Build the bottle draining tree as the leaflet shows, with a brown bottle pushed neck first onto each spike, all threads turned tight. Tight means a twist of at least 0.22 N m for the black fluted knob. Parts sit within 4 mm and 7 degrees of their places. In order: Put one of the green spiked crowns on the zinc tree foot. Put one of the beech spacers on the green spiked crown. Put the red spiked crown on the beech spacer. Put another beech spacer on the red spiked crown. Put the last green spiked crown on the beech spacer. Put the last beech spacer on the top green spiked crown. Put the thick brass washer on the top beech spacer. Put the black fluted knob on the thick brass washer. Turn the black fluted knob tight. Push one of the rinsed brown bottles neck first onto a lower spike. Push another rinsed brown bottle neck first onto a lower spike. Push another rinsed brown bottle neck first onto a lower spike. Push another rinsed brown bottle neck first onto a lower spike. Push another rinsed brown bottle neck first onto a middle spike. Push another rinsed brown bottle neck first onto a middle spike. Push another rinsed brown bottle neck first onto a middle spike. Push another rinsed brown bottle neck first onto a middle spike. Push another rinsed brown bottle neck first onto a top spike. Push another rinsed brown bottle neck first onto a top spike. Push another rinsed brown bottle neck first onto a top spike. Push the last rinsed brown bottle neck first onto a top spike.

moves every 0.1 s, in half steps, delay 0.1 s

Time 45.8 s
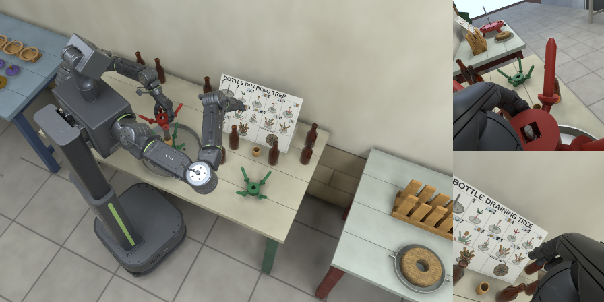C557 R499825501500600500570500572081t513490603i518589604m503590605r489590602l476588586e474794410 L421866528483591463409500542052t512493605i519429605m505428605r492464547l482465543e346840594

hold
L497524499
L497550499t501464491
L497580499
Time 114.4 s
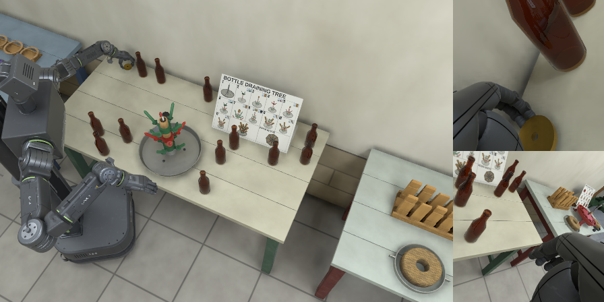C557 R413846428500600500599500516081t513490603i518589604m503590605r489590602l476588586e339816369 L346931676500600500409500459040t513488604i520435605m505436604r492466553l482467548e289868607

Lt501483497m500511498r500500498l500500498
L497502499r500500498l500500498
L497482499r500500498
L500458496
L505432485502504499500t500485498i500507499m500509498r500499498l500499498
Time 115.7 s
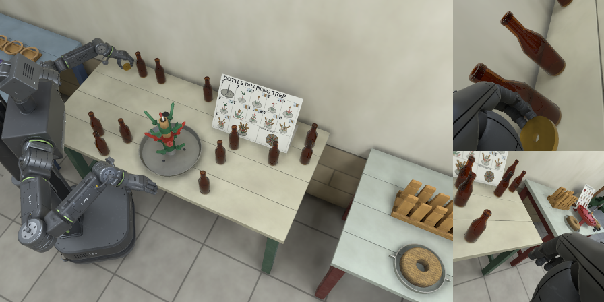C557 R413846428500600500599500516081t513490603i518589604m503590605r489590602l476588586e339816369 L354908652503600509403505475039t512488604i520437605m505438605r492465547l482465543e269866602

L563442352506532501500
L569444353504530502500
L575446356503530505500
L579446359500530507500
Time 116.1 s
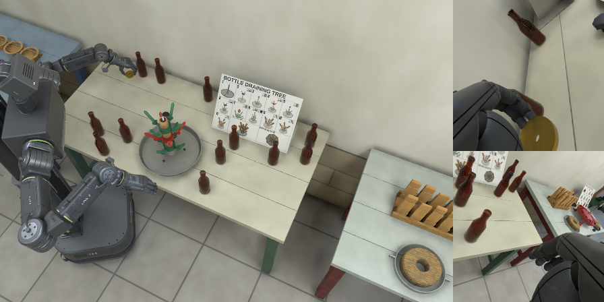C557 R413846428500600500599500516081t513490603i518589604m503590605r489590602l476588586e339816369 L364898628504599513400505493039t512488604i520437605m505438605r491464547l482465543e269866601

L582446359500530507500
L584446360498530508500e603440570
L583446361498530508500e618420572
L580446365498528508500e632430556
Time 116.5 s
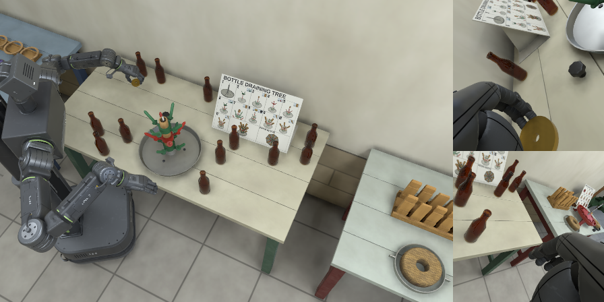C557 R413846428500600500599500516081t513490603i518589604m503590605r489590602l476588586e339816369 L378890605502599514400501509039t512488604i520437605m505438605r491464547l482465543e281861610

L575444368497528507500e638460529
L576438370496528505500e649484504
L577434367493528504500e655490488
L579432366493528504500t502482497e657478479
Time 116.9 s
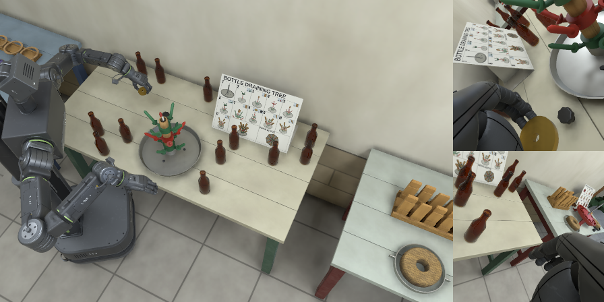C557 R413846428500600500599500516081t513490603i518589604m503590605r489590602l476588586e339816369 L391881583499599513403496525039t512488604i520437605m505438605r491464547l482465543e304853617

L579428366492528503500e655462472
L577426367491528501500e646448465
R497502499 L575424368490528499500e637434459
L574422369488528500500e628420453
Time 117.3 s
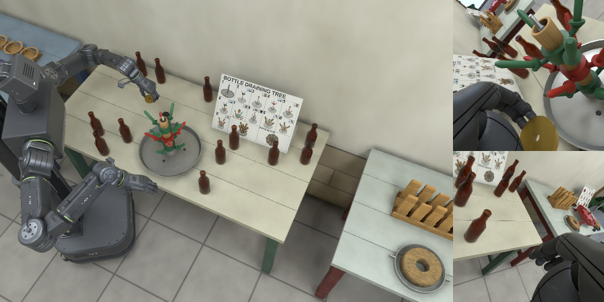C557 R413846428500600500599500516081t513490603i518589604m503590605r489590602l476588586e339816369 L404870561498600509408495540039t513489604i520437605m505438605r491464547l482465543e329849612

L570422371488526500500e618408447
L565426381488524500500e601404446
L557438396489520497500e580406450
L544460420492516498500e554428462
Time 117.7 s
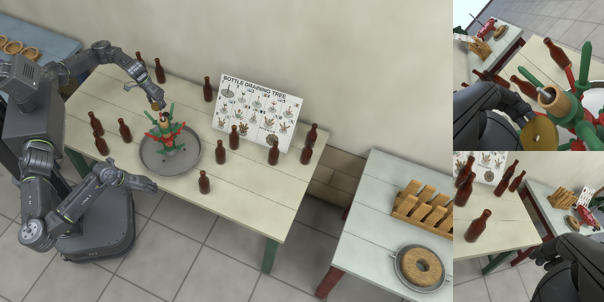C557 R413847428500600500599500516081t513490603i518589604m503590605r489590602l476588586e339816369 L415858540498600503415496553039t513489604i520437605m505438605r491464547l482465543e349836604

L532486445493512497500e536454470
L519510467e521486480
L510522482
L505522492
